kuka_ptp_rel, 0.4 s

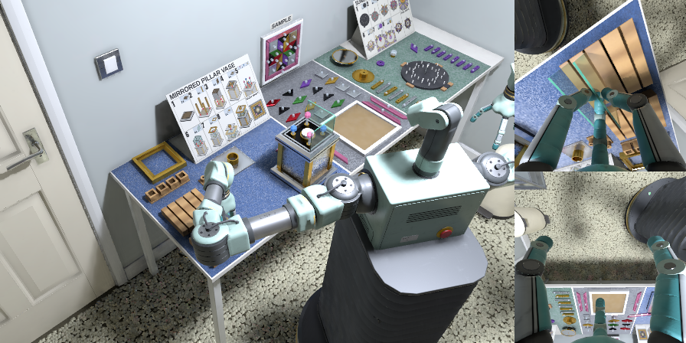R joints 117 88 -92 122 -132 144 69, 304 -450 255, 0 0 -100, 0 100 0, 142, tips 0 -82 147, 71 41 147, -71 41 147. L joints 94 106 -106 123 -127 97 109, 243 520 68, 0 0 -100, -50 86 0, 4, tips 0 10 147, 7 -5 148, -9 -6 146. Torso joints 314. Base. Camera -705 610 1329, 67 -15 -73, -21 -98 1

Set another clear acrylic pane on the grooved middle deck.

L: PTP_REL {A1 -0.15, A2 0.46, A3 3.81, A4 0.50, A5 0.16, A6 4.13, A7 -2.13}
L: GRIP(0.0)
L: SET_thumb({thumb_x 0.0, thumb_y -6.3, thumb_z -3.7})
L: SET_index({index_x -8.7, index_y 4.8, index_z -5.9})
L: SET_middle({middle_x 7.2, middle_y 4.8, middle_z -5.2})
